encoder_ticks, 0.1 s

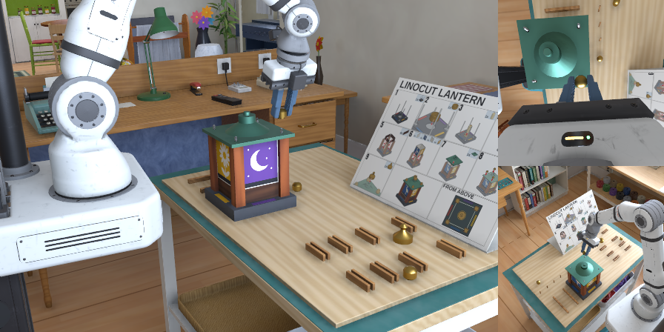R joints 0 18 118 26 50 -116, 493 78 1061, -4 34 -94, 99 14 0, 24. Torso joints 572. Base. Camera -30 -1060 1368, 34 88 -33, 93 -37 -3
2043,2253,3391,2346,2612,732,24,572,0,0,2048

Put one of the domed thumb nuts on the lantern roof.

2044,2261,3407,2359,2584,730,13,572,0,0,2048
